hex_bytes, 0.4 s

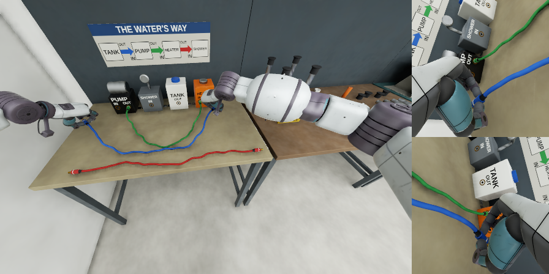R 49 434 643, 32 85 43, -79 -2 61, 3, tips 24 41 133, 27 73 135, 9 56 78. L -595 440 526, -36 87 34, -58 8 -81, 2, tips 23 -42 133, 27 -73 136, 9 -56 79. Base. Camera 533, 0 72 70, 100 0 0

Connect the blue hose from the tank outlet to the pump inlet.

878B4A76E6227D350BFFF80080080080080080080080080073F5E382D9F0806AB3FFF800800800800800800800800800800800800
